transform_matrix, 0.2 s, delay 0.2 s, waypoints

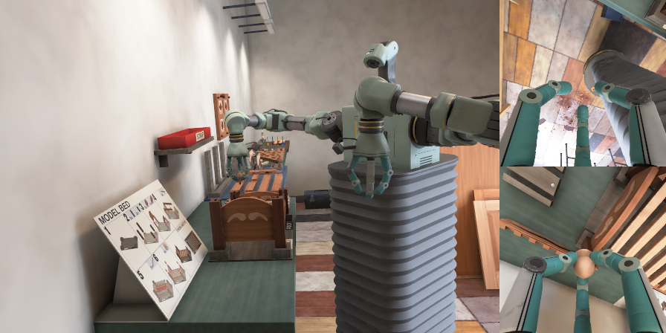R 326 -512 189, 0 0 -100, 66 75 0, 19, tips 0 -16 145, 16 10 145, -16 8 145. L 389 205 254, 1 -6 -100, 18 -98 6, 38, tips 0 28 147, 23 -13 147, -23 -13 146. Base. Camera 1166 827 506, -55 -82 -17, -82 57 -8
right matrix: -0.751 0.660 -0.001 0.326 0.660 0.751 -0.004 -0.512 -0.002 -0.004 -1.000 0.189; gripper: 0.019; thumb: 0.000 -0.016 0.145; index: 0.016 0.010 0.145; middle: -0.016 0.008 0.145
left matrix: 0.984 0.179 0.015 0.389 0.180 -0.982 -0.057 0.205 0.005 0.058 -0.998 0.254; gripper: 0.038; thumb: 0.000 0.028 0.147; index: 0.023 -0.013 0.147; middle: -0.023 -0.013 0.146
base: 0.000 0.000 0.000

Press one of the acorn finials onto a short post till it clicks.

right matrix: -0.749 0.663 -0.006 0.359 0.663 0.749 -0.002 -0.502 0.003 -0.006 -1.000 0.184; gripper: 0.005; thumb: 0.000 0.007 0.132; index: -0.012 -0.009 0.125; middle: 0.015 -0.007 0.123
left matrix: 0.982 0.188 0.016 0.388 0.188 -0.981 -0.055 0.205 0.005 0.057 -0.998 0.254
base: 0.000 0.000 0.001
